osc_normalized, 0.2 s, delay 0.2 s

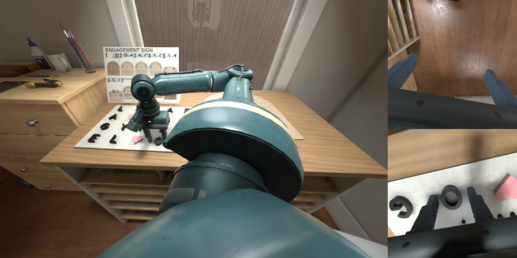R 301 -376 843, -1 -1 -100, 97 25 -1, 48. L 378 175 1136, 0 0 -100, 0 100 0, 110. Base. Head -72 40. Camera 56 -81 1198, 24 -73 -64, -95 -31 0

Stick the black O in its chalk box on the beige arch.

[0.000, 0.000, 0.000, 0.000, 0.000, 0.000, 0.82, 0.000, 0.000, 0.000, 0.000, 0.000, 0.000, -1.00, 0.000, 0.000, 0.000, 0.000, 0.000]
